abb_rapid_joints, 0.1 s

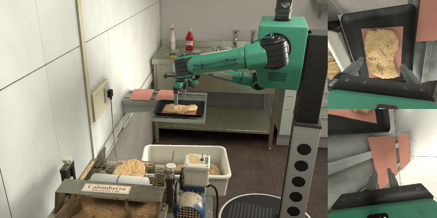R joints 9 30 -9 103 27 -60 96, 644 -344 942, 70 11 -70, 70 11 71, 30. L joints 77 -2 -102 69 -100 75 67, 581 -127 951, 1 0 -100, -13 -99 0, 110. Torso joints 794. Base. Camera 79 1673 1680, 29 -87 -39, -95 -31 -1
T_ROB_R: MoveAbsJ [8.5,29.5,-8.9,102.8,26.6,-59.9,96.3], vmax, fine, tool0;
T_ROB_R: g_MoveTo 29.8;
T_ROB_L: MoveAbsJ [76.8,-2.4,-101.6,69.4,-99.6,74.8,67.2], vmax, fine, tool0;
T_ROB_L: g_MoveTo 110.0;
Set_torso [793.9];
Set_base [0.0,0.0,0.0];

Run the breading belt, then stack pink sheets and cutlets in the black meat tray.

T_ROB_R: MoveAbsJ [8.7,28.5,-10.0,99.7,25.5,-57.1,96.1], vmax, fine, tool0;
T_ROB_L: MoveAbsJ [79.3,3.1,-101.4,79.0,-99.2,75.9,63.4], vmax, fine, tool0;
Set_torso [796.5];
Set_base [0.0,-0.1,0.0];
